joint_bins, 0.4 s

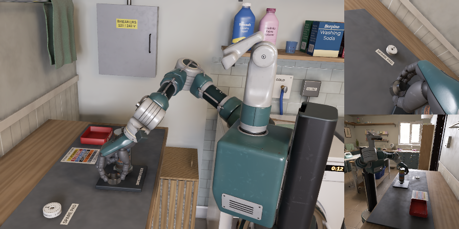R joints 114 17 -97 120 74 -68 80, 412 132 91, -1 0 -100, 86 50 -1, 30, tips 15 23 124, 24 69 125, 6 67 125, -10 43 56, -22 42 51. Torso joints 589. Base. Camera -74 754 580, 41 -84 -34, -89 -45 5

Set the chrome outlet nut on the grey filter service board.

114 122 112 132 99 131 148 41 128 128 128 128 128 128 128 128 128 128 128 128 128 128 128 128 128 128 128
